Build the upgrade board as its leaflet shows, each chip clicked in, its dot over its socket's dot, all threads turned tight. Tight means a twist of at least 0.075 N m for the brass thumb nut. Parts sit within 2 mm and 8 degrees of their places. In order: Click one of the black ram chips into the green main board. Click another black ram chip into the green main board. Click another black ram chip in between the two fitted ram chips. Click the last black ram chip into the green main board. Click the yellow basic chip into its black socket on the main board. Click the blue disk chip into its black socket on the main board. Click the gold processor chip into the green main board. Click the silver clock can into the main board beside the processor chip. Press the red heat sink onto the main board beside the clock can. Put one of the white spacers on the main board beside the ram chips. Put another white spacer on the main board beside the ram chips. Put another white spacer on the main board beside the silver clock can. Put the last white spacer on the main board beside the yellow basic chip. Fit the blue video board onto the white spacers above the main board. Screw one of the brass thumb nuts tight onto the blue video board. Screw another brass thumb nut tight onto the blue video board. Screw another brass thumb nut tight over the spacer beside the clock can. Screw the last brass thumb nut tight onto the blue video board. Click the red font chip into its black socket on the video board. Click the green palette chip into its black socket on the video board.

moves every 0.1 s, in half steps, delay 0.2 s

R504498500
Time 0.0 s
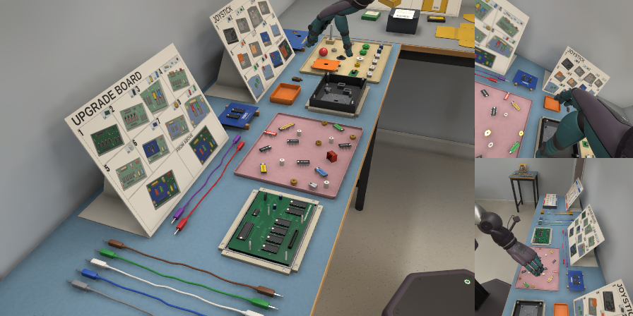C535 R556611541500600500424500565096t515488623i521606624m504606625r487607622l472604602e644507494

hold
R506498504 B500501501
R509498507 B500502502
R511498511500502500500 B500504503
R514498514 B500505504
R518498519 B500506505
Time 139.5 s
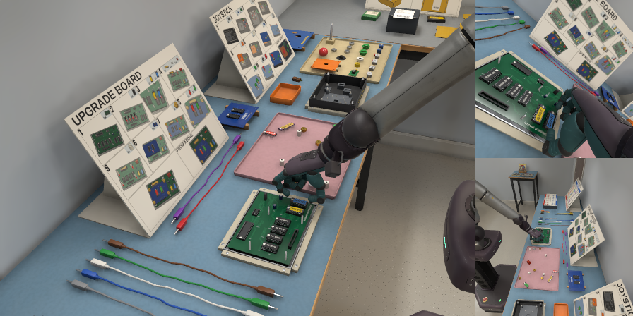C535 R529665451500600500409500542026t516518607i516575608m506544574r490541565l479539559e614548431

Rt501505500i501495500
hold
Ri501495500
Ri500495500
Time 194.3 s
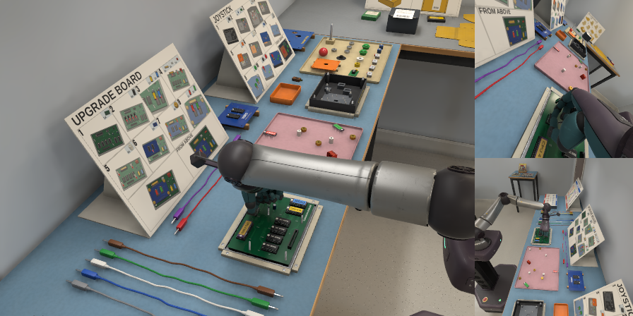C535 R505666444500600500542500591000t517540606i519551608m506544573r490540565l479539559e573603375

R500500504m500500497l500501498
R498500498r500501498
R502500494t501505498i501495498r500501498l500501499
R506500494t501507496i501493496m500500497r500501497l500501498
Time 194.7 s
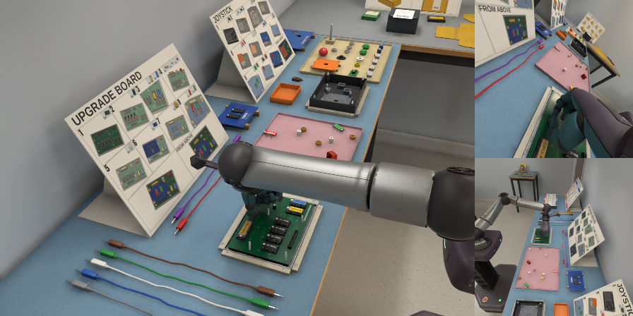C535 R505667444500600500542500591000t517540606i520551608m506544569r490541562l479540556e573603375

R508500496
R510498501m500500497r500501497l500501498
R506498508m500500497r500501497l500501498
R505498510l500501498
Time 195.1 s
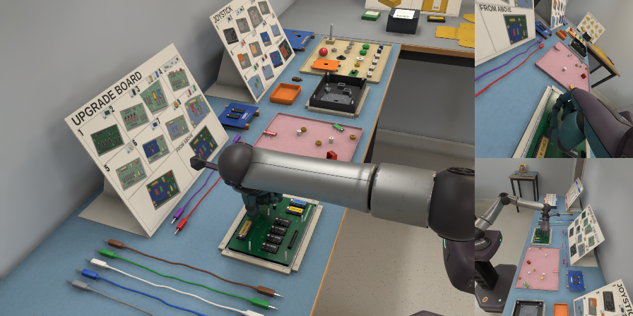C535 R506667443500600500541500591000t517540606i521550607m506544566r490542559l478541554e574603374

R500498506m500501498r500501498
R498500500l500500499
R500502498m500501499
R502506498t501504498i500496498m500501498r500501498l500500499
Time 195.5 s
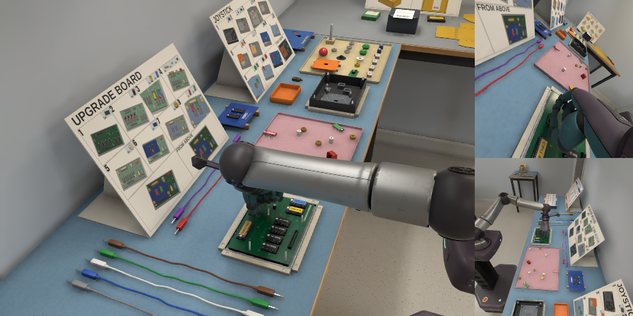C535 R506667444500600500541500591000t517540606i521550607m506544564r490543557l478542552e573603375

R502510500t500503499i499498499m500500501r499500500l501500500
R502512500t501505497i500495497r500500501l501500501
R502516500t501506497l501500501
R504520500m500500499
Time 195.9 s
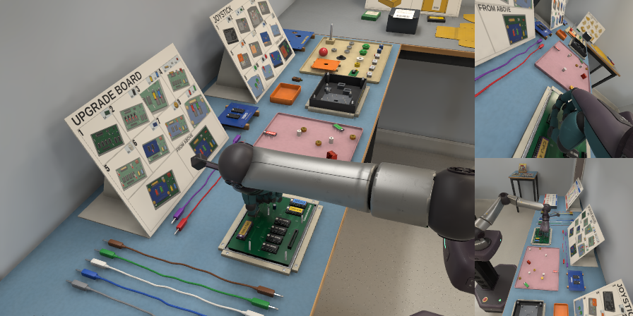C535 R505667444500600500541500591000t517540606i520550607m506545563r490543556l478542551e573603375

Rm500500499r500500499l500500499
hold
hold
hold
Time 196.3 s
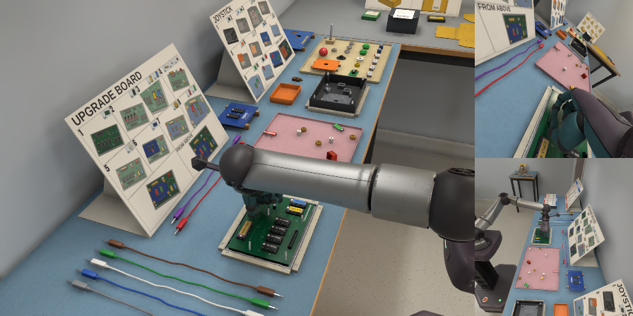C535 R506668444500600500542500591000t517540605i521550606m506545563r490543556l478542551e573604375

hold
R500506500
R502494500
R506476504498498500500
R513456511500494500500
R532442530500486500500t501501499i499500499m500500502r500499502l500499501e526464494
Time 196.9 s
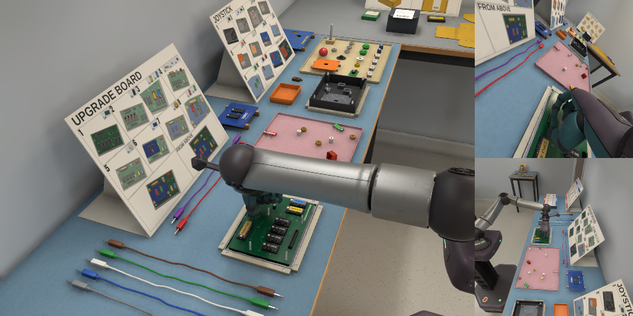C535 R506667444500600500541500591000t517540606i521550607m506545563r490543556l478542551e573603375

R549442549500476500500t500491501i497510501m500499507r500499503l501498505
R568450570500466500500t500485501i497518501m500500508r500498508l500499506
R581460585500460500500t499485502i497517501m500500506r500499505l501498507
R592470592500456500500i498511500m500500505
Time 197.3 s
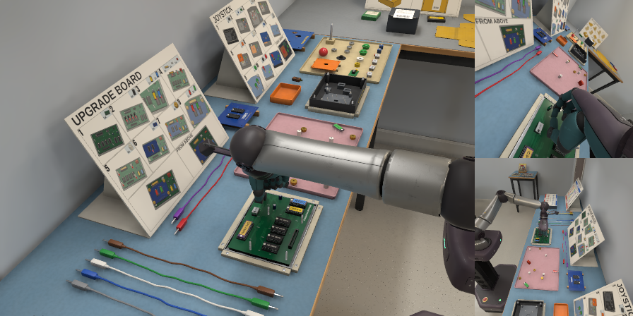C535 R513657452500600499528501596008t517531607i519562608m506544570r490541561l478540556e579595374

R596478596500454500500t500496500m500499504r500500502
R596486596500454500500t500499499
R596492596502454502500r500500502
R596498598502454502500r500500502
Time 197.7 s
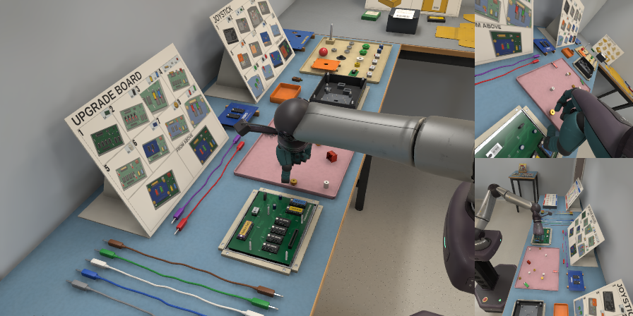C535 R526654465500600499506501600017t517524607i517569608m506543574r490541564l479539559e588581377

R596504596502454502500
R596512596502452500500
R594518594502454500500
R588526589500456500500
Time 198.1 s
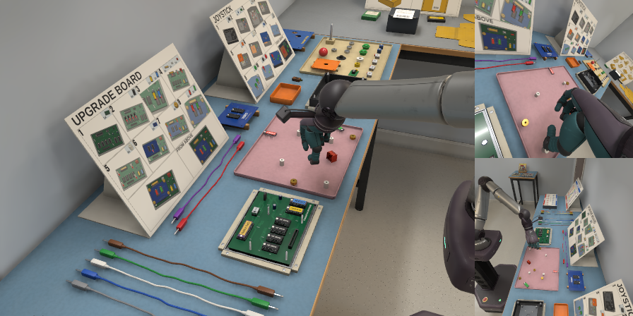C535 R543655483500600499477501597017t517524606i517569608m506543574r490541566l479539559e597565390

R577532577500462500500
R558538559502472500500
R538540538502482502500
R521534519
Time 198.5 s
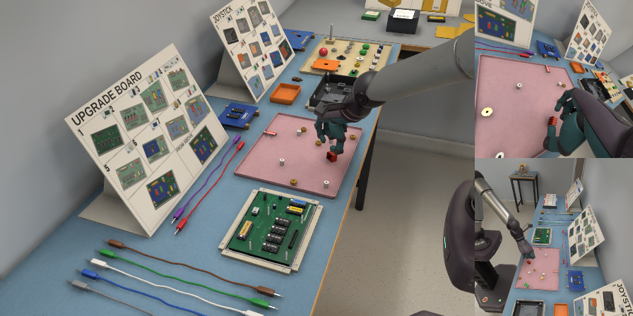C535 R554659494500600499459501591017t517524606i517569608m506543574r490541566l479539559e605553412

R511524509
R504514504500498500500
hold
hold
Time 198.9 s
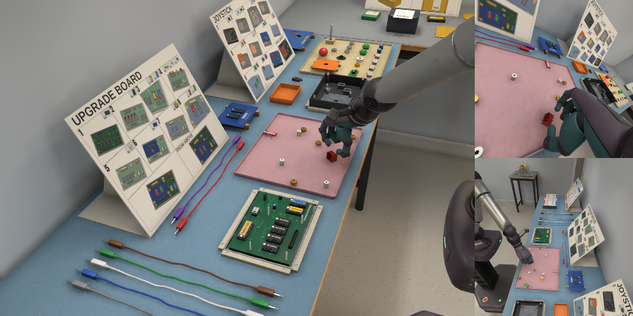C535 R557664497500600500455500589017t517524606i517569608m506543574r490541566l479539559e605552419

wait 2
R500502500
R500506500500498500500
R500510502502494500500
R500512502
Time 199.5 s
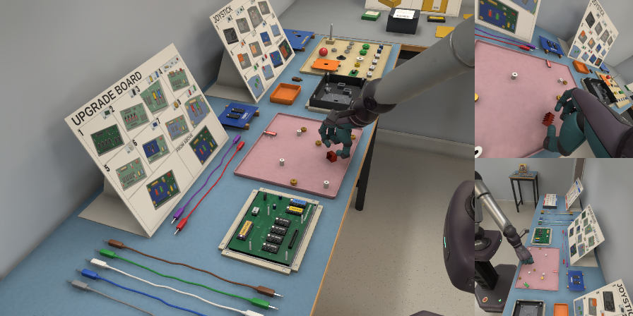C535 R556665497500600500455500589017t517524606i517569608m506543574r490541566l479539559e605552420

R500514502
R500514500
R502516500
R504512500
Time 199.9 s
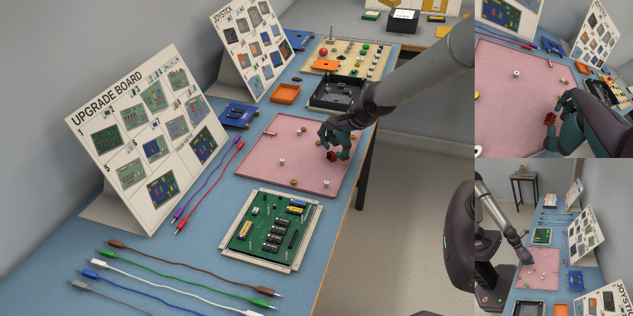C535 R556667497500600500453500588017t517524606i517569608m506543574r490541566l479539559e603552422

R502510502
hold
hold
R502500500
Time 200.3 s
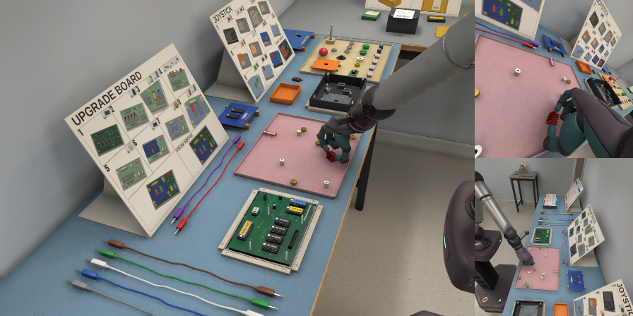C535 R556669497500600500453500588017t517524606i517569608m506543574r490541566l479539559e602552423

hold
Rt500505500i500495500
hold
Rt501504500
Rt501502500i501495500
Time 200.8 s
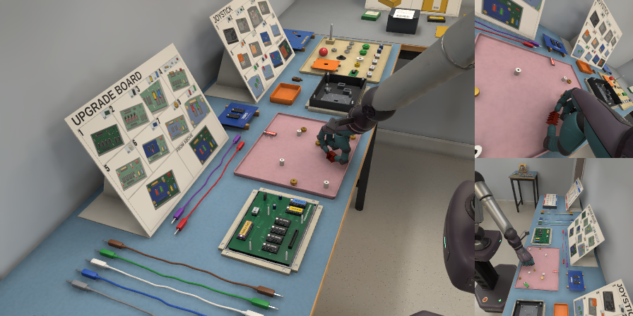C535 R556669497500600500453500588011t517528606i517566608m506543574r490541566l479539559e602552423

Ri501495500
Rt500498500i500499500
Rt500500499i500499499m500500499
Rt500503498i500497498m500500497r500500497l500501498
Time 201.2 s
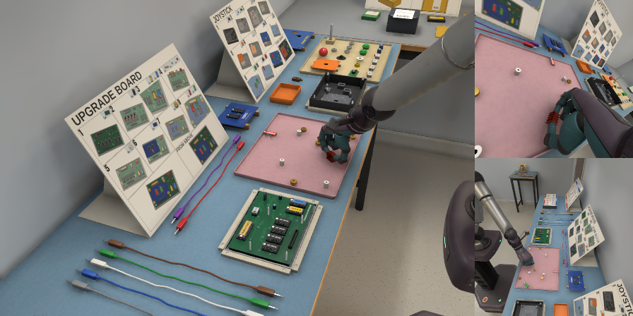C535 R556669497500600500453500588011t518528607i518563608m506543574r490541566l479539559e602552423

Rt500506497i501495497l501500497
Rt500505498m500500497
Rt500506499i501493498m500500497r500500497l501501497
Rm500500497l501500497
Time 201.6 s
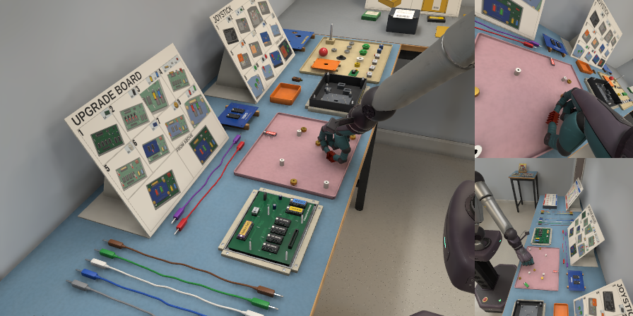C535 R556669497500600500453500588008t518530606i518563607m506543571r490541563l479539556e602552423

Rt500505498m500500497r500500497
Rm500500497r499500497l500500498
hold
Rm500500497r500501497l500501498
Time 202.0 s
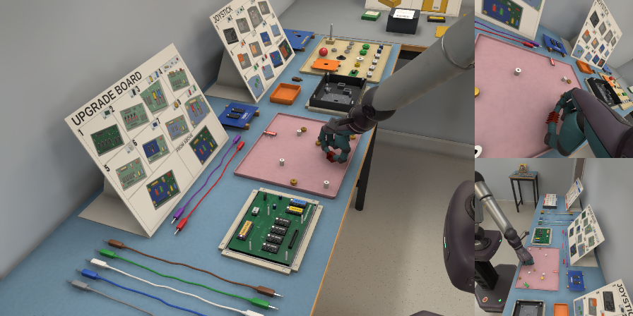C535 R556669497500600500453500588008t518530607i518563608m506543567r490540559l479539553e602552423

R502498500
R502490500
R502478500m500501498r499501499l500501499
R494460492500504500500
R481446481500512500500
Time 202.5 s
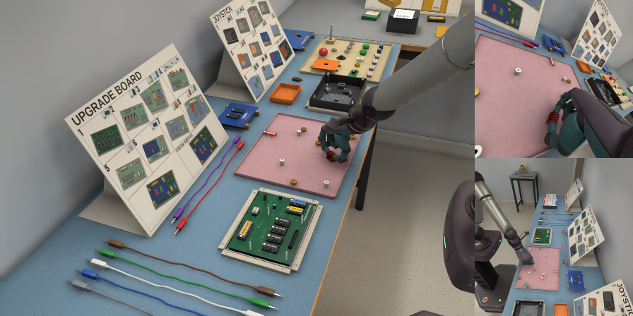C535 R556668497500600500453500588008t518530607i518563608m506544565r490541557l479540552e603552422

R460440462500524500500i501493496m500501499r500501499l500501500
R438442444500534500500
R424450431500542500500
R415460421500546500500
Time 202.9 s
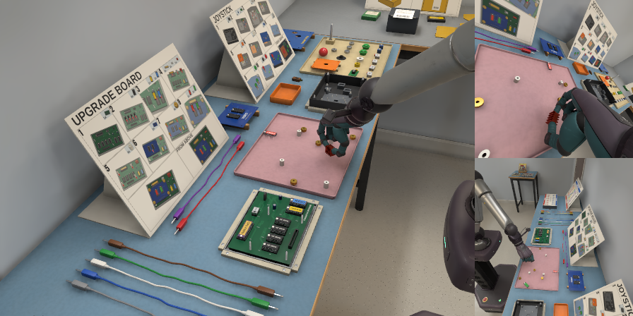C535 R551659492500600500462500593009t518530607i518563608m506545563r490542556l478542551e602555407

R415472419500548500500
R415482419500550502500
R415490421500550502500
R415496421500550500500
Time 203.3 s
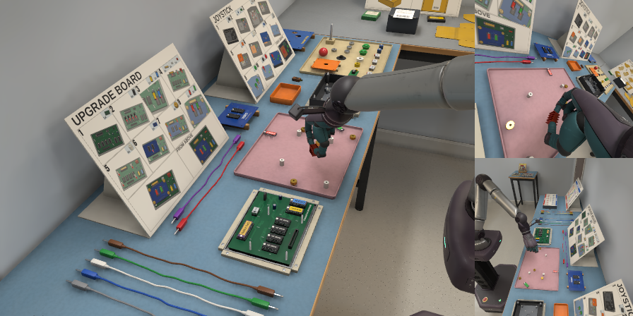C535 R539654481500600500484500599009t518530606i518563608m506545563r490543556l478542551e592571386

R415502421498548500500
R417506421498548500500e440590472
R421512427498546500500
R430518434500542500500
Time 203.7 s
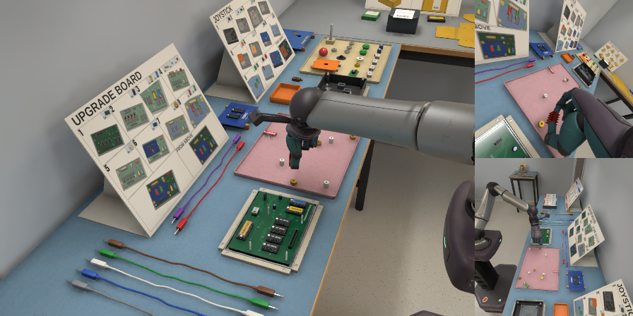C535 R524654468500600501512500599009t518530606i518563608m506545563r490543556l478542551e583586377

R445526449500532500500
R462532464498522500500
R481530479498512500500
R491522491
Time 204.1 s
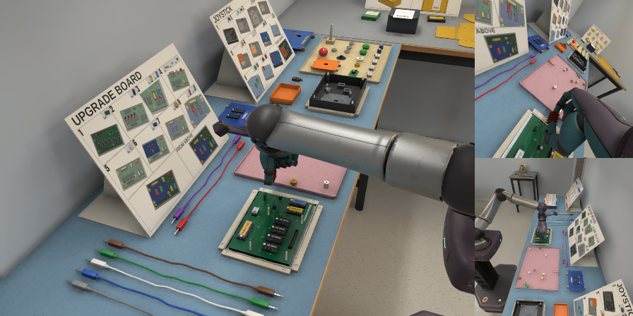C535 R513657458500600501534499594009t518530606i518563608m506545563r490543556l478542551e576597376

R500512498
hold
hold
hold
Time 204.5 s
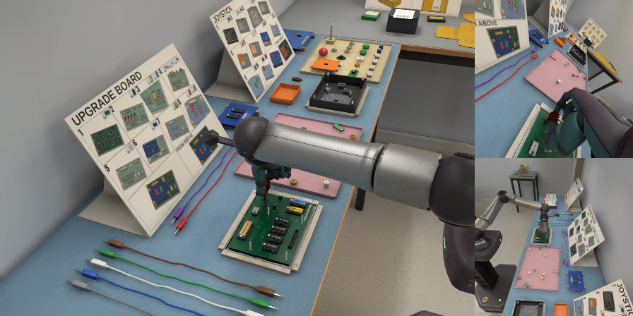C535 R511661456500600500537500593009t518530606i518563608m506545563r490543556l478542551e574598377

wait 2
R502500500
hold
R502502500
R504504500500498500500
R504504500
R504504500
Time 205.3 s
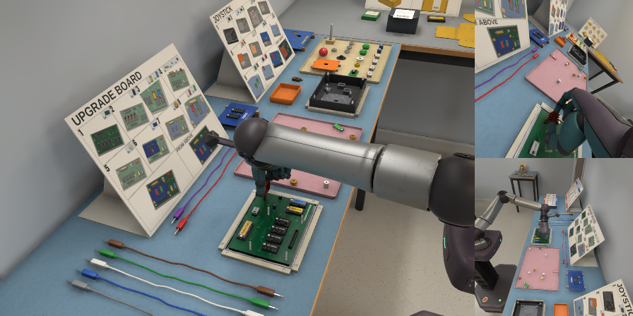C535 R511661456500600500537500593009t518530606i518563608m506545563r490543556l478542551e574599376

R502504502
hold
R502502502
R502502502
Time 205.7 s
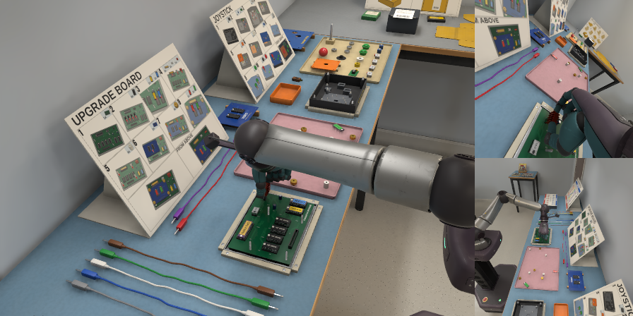C535 R511662456500600500536500593009t518530606i518563608m506545563r490543556l478542551e574599376

R502502500
R502502500
R502502500
R502502502
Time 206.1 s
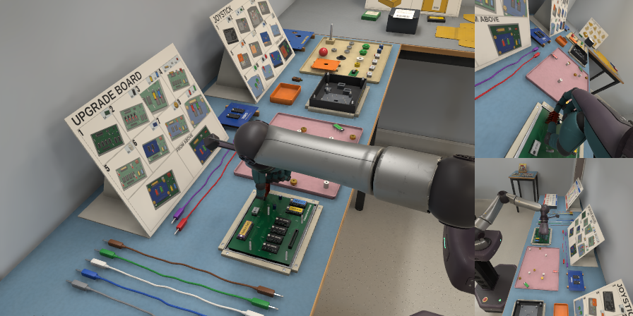C535 R511662456500600500536500593009t518530606i518563608m506545563r490543556l478542551e574599376

R502504502
hold
R502504500
R502504500
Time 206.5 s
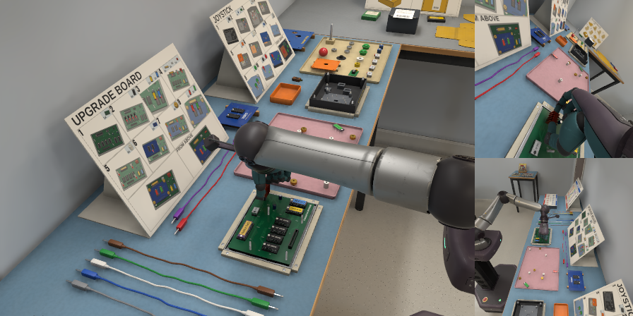C535 R511663456500600500536500593009t518530606i518563608m506545563r490543556l478542551e574599376

R502506500
R502510500
R502512500
R502512500
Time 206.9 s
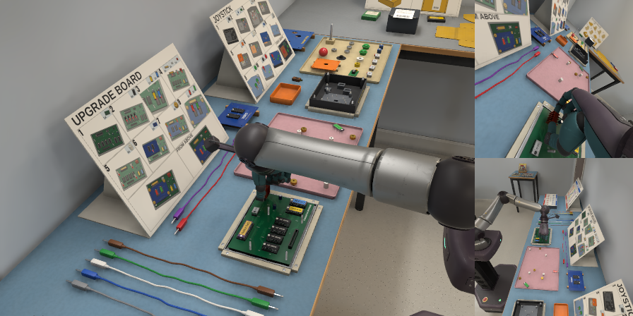C535 R511664456500600500536500593009t518530606i518563608m506545563r490543556l478542551e574600376

R502508502
R502506502
Rt500503499i501494498
Rt500501499i500498499
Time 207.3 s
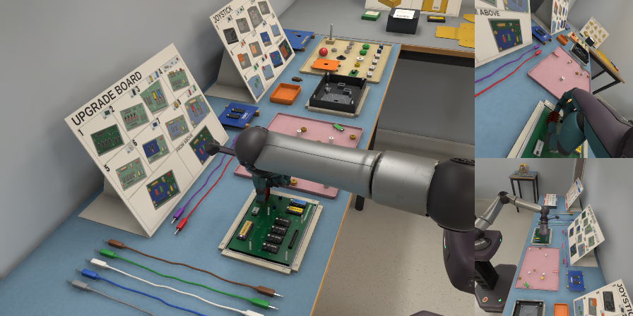C535 R511666456500600500536500593009t518530606i518563608m506545563r490543556l478542551e574600376

Rt500499500i500501500
Rt500496500i500503500
Rt500495500i500504500
hold
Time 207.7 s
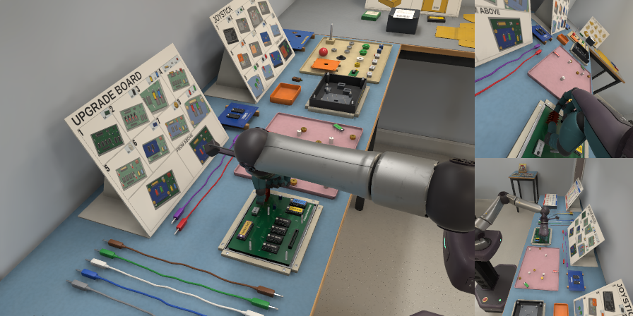C535 R511666456500600500536500593011t518529606i518565608m506545563r490543556l478542551e573600376

Rt500499500m500499503r500499502l500499502
Rm500498507r500499504l501498503
Rm500498507r500497505l501498505
R504494500m500499507r500499506l500499503
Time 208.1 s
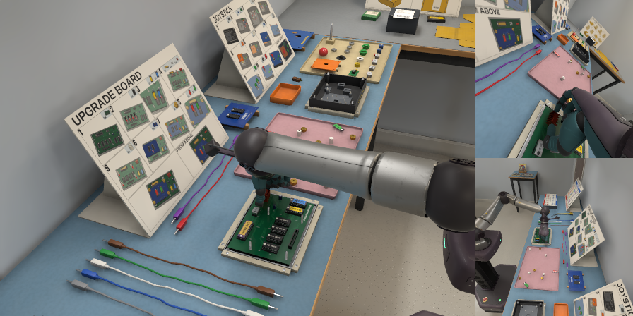C535 R511666456500600500536500593015t518526606i518568608m506544566r490542558l478541553e573600376

R504490500m500500505r500500504
R502484500r500500504l500500502
R502484502m500501502r500500502
R502484502r500500502
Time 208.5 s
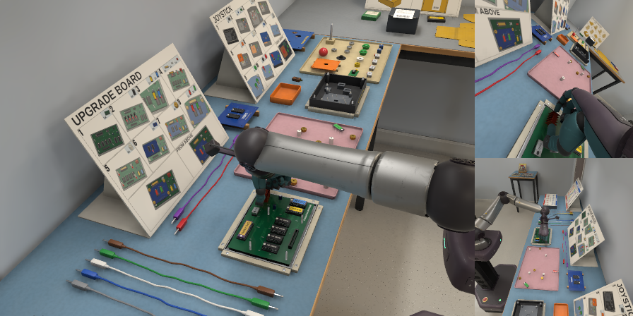C535 R511665456500600500536500593015t518526606i518568608m506543573r490541564l478540556e574600376

R502486502l500500502
Rr500500501
R502492500
Rl501500501
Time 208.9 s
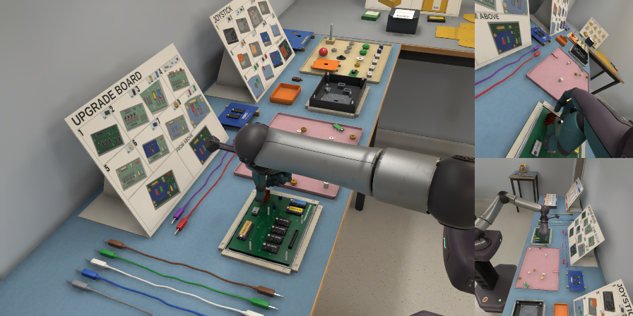C535 R511663456500600500536500593015t518526606i518568608m506544574r490541566l478539558e574599376

hold
hold
R504500502
Rt500505500i500494500
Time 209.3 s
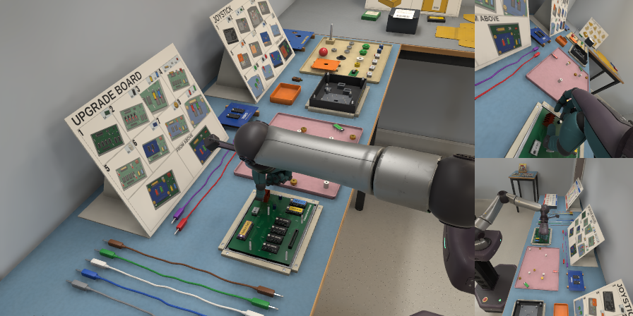C535 R511663456500600500536500593015t518526606i518568608m506544574r490540566l479539559e574599376

R506500500
R504498500
Rt500502500i501494500
Rt500502500i501494500
Rt500502500i501494500
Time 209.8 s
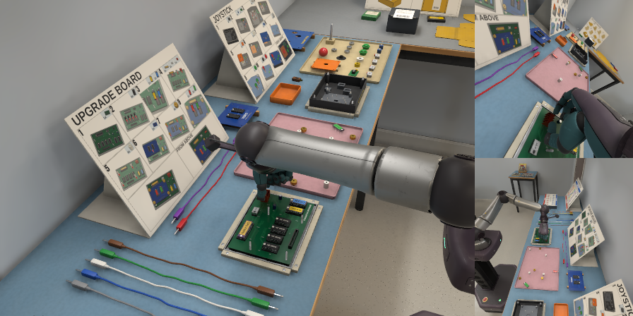C535 R511663455500600500536500593006t518531606i518560608m506544574r490540566l479539559e574599376

Rt500503500i501494500
Rt500504500i501494499
Rt500504500
Rt500504500
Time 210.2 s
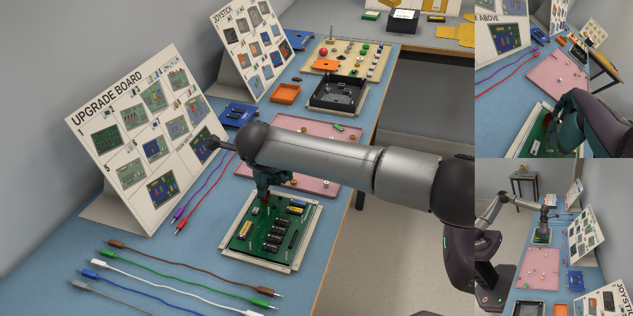C535 R511663456500600500536500593000t518534607i519554608m506544574r490540566l479539559e574599376

R502500502t500503500
R502508502t500503500
R502514502t500504500
R504516500t500505500
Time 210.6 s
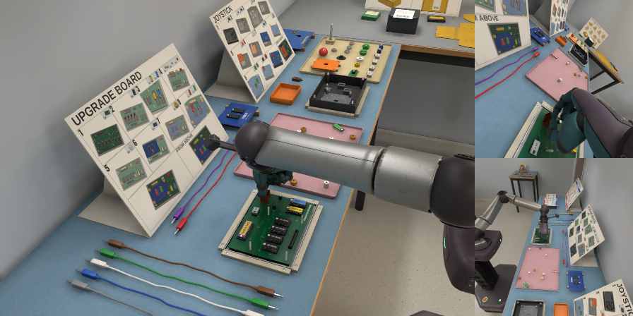C535 R511663456500600500536500593000t518538607i520551608m506544574r490540566l479539559e574599376

R504514500t500501499i500499500
R504514500t500503498i500496498m500500499r500500499l500500499
R504518500498500500500t501505497i501494497m500500497r500500497l500500497
R504520500t501506497i501494497
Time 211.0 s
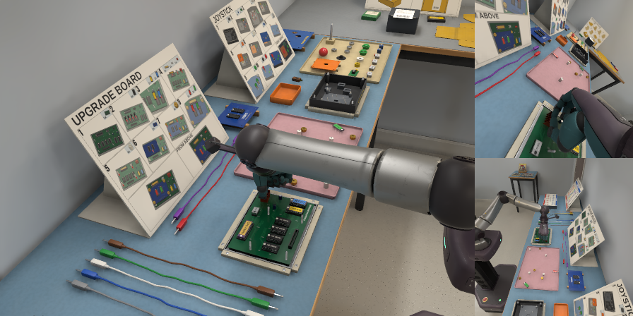C535 R511664456500600501536500593000t517539606i520551607m506544574r490540566l479539559e574599376

R504522498m500500497r500500497
R502526498m500500497r500500497l501501498
R502528498m500500497l501501498
Rm500500497r500500497l501501498
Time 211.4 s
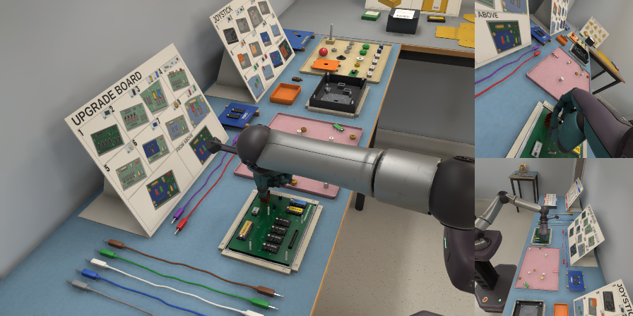C535 R511665456499600501536500593000t518540605i520550605m506544570r490540562l479540556e574600376

Rm500500497r500500497l500500498
Rm500500497l500500498
Rm500500497r500501497l500500498
Rm500500497l500501498
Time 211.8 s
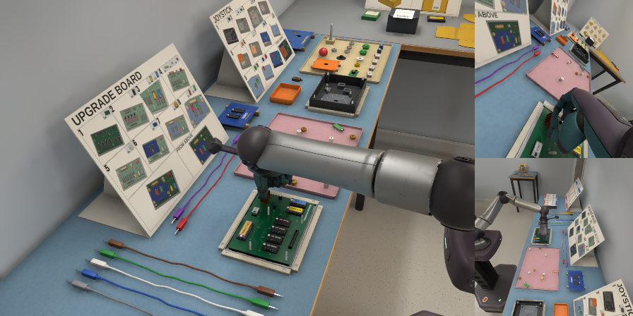C535 R511665456499600501536500593000t518540604i520550605m506544566r490540559l479540553e574600376

hold
R502514496m500501498r499501499
R502496496l500501499
R502474496r499501499e504492500
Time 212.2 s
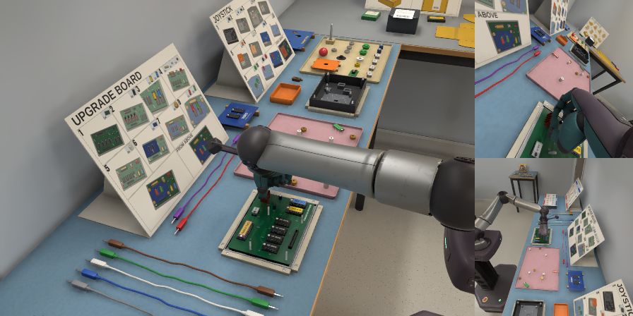C535 R511665456499600501536500593000t518540604i520550605m506545563r490541557l479541551e574600376

R502456498r500501499
R502446500r500501499
R504456502t501506497
R504472502r500501500
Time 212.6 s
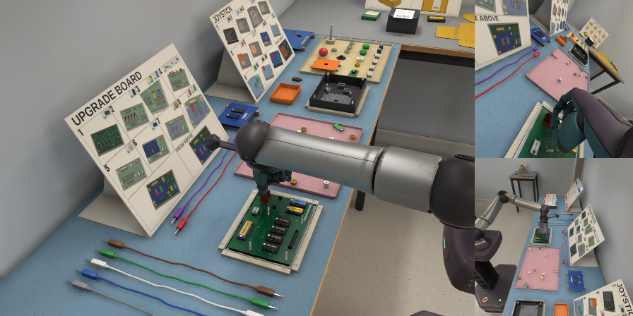C535 R511660455500600500536500593000t518540606i520550607m506545563r490542556l478542551e575598376

hold
hold
hold
Rt501504498i500496498m500500499r500501499l500500499
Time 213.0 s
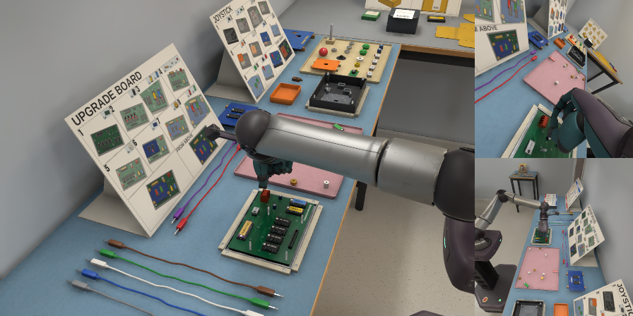C535 R511657456500600500536500593000t518540606i519550607m506545562r490543556l478542551e575596377

Rt501501501i500500503m500500501
Rt501492510i497514514m499497515r499500500
Rt499471519i500535520m498511546r500498503l500499501
Rt497455516i501547514m498539559r500497507l501498505
Rt497459508i504536505m499562547r501497507l501497508
Rt499474499i505523497m501553520r500499507l501498507
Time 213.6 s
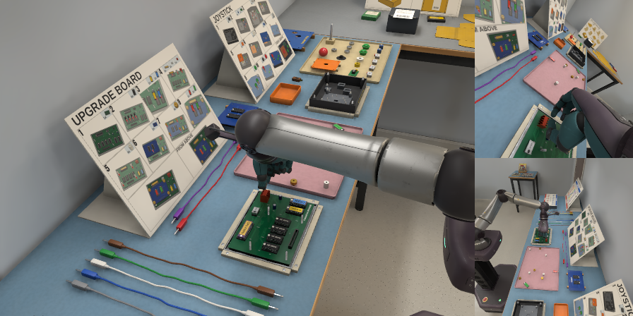C535 R511657456500600500536500593020t518524621i517574625m505544592r490542557l478542550e575596377

Rt499488497i504510497
Rm502510499r500500502
Rr500500502l500500502
Rt500508502i501498500m500496500
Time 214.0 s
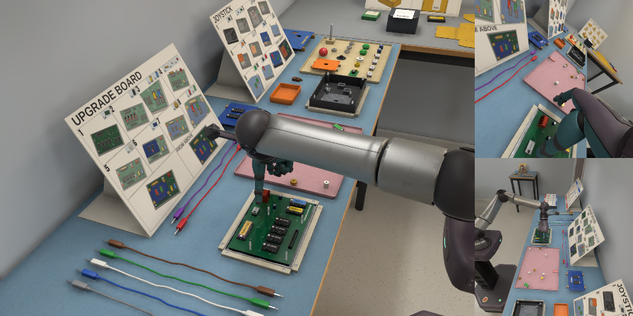C535 R511657456500600500536500593096t515488623i523602626m506604626r490540565l479539558e575596377

R504490502t500518502i501491500m500489500r500500501
R506478502m500489500
R518466507500496500500t500512500m500489500
R537460512500490500500t500510500i500493499m500488500
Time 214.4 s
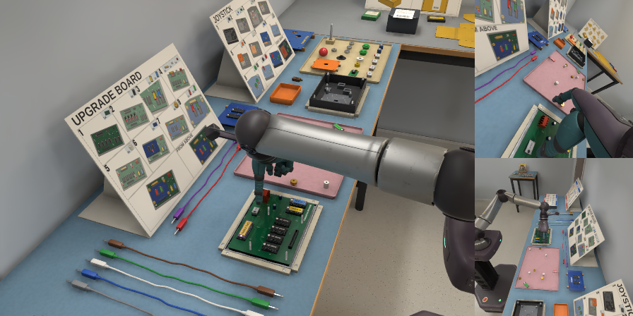C535 R512656456500600500536500593077t515502625i524593627m506596626r490540566l478539560e576596377

R568464524500482500500t500512500i500490500m500488500
R596472532500476500500t500512500i500489500m500488500
R619486541500470500500t500510500i500489500m500488500
R629502544500468500500t500509500i500489500m500488500
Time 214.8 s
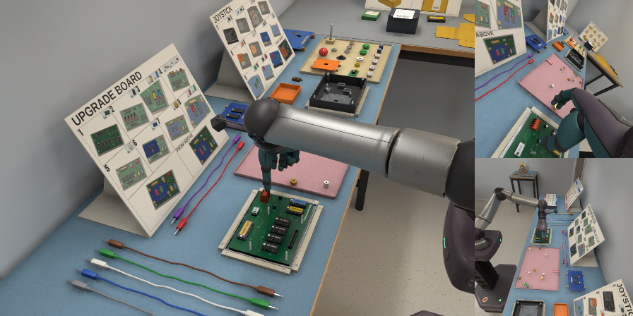C535 R520650458500600500529500596053t515515625i524583626m506582626r490540566l478539560e583589375

R627520544502468500500t500509500i500488500m500487500
R619536539502470500500t500509500i500487500m500493500
R592550530502478500500t500504500i500493500m500494500
R561556520500486500500m500499500
